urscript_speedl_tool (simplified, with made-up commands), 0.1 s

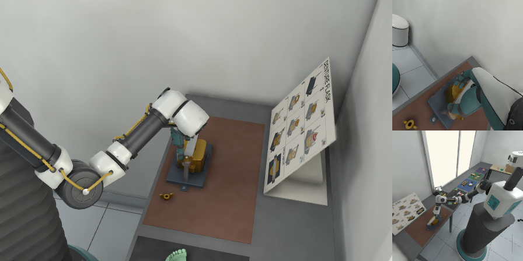R -20 881 916, 0 100 -1, -17 1 99, 47, tips 15 13 125, 24 74 125, 6 74 125, -10 40 66, -21 39 59. Base. Camera 999, 2 66 75, 100 -4 0

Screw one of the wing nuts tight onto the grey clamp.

speedl(in_tool([-0.068, 0.018, 0.000, 0.01, 0.02, -0.22]), a=5)
rq_move(177)
set_thumb([0.002, 0.016, -0.004])
set_index([0.000, 0.000, 0.000])
set_middle([0.000, 0.000, 0.000])
set_ring([0.000, 0.000, 0.000])
set_little([0.000, 0.000, 0.000])
set_base([0.000, 0.000, 0.00])
